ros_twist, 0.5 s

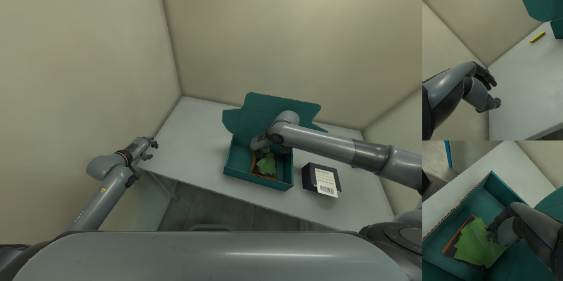R 454 -236 92, -10 -36 -93, 25 89 -37, 0, tips 17 36 124, 24 50 125, 6 49 125, -14 43 56. L 462 272 122, 34 -10 -94, -90 27 -35, 29, tips 17 -24 123, 26 -70 124, 6 -70 124, -15 -70 121. Base. Head 0 54. Camera 123 0 679, 58 0 -81, 0 -100 0

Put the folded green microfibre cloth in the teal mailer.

right_twist: {linear: {x: 0.006, y: 0.021, z: -0.050}, angular: {x: 0.00, y: 0.00, z: -0.02}}
right_gripper: {position: 0.000}
right_thumb: {thumb_x: 0.000, thumb_y: 0.000, thumb_z: 0.000}
right_index: {index_x: 0.000, index_y: 0.000, index_z: 0.000}
right_middle: {middle_x: 0.000, middle_y: 0.000, middle_z: 0.000}
right_ring: {ring_x: 0.000, ring_y: 0.000, ring_z: 0.000}
left_twist: {linear: {x: 0.000, y: 0.000, z: 0.000}, angular: {x: 0.00, y: 0.00, z: 0.00}}
left_gripper: {position: 0.030}
left_thumb: {thumb_x: 0.000, thumb_y: 0.000, thumb_z: 0.000}
left_index: {index_x: 0.000, index_y: 0.000, index_z: 0.000}
left_middle: {middle_x: 0.000, middle_y: 0.000, middle_z: 0.000}
left_ring: {ring_x: 0.000, ring_y: 0.000, ring_z: 0.000}
cmd_vel: {linear: {x: 0.000, y: 0.000}, angular: {z: 0.000}}
head: {pan: 0.00, tilt: 0.00}
